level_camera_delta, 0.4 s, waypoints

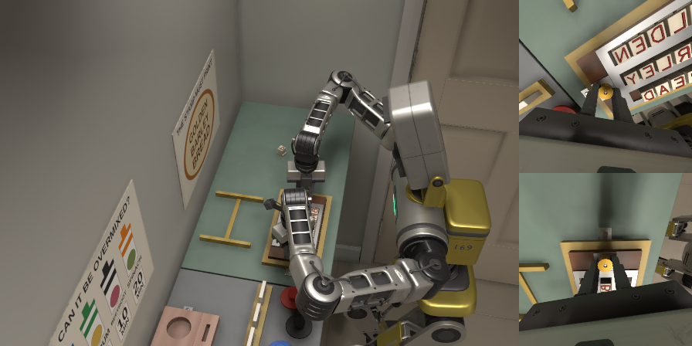R 117 1337 1222, 0 100 -1, 100 0 -1, 24. L 71 1337 1010, 0 100 0, 82 0 57, 24. Base. Camera 1382, -1 71 70, 100 2 0

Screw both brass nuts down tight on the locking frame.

R499500501500500500510 L500500500500500500515 B500500500
